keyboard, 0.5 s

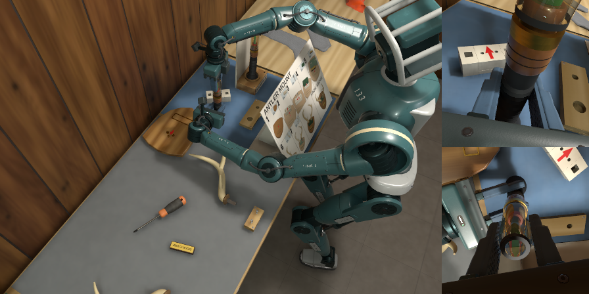R -29 981 975, 0 100 0, 39 0 92, 32. L -25 1106 981, 36 33 87, 93 0 -38, 30. Base. Camera 1187, -1 82 58, 100 1 0

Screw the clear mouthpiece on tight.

R> s1 e60 x32 L> x29
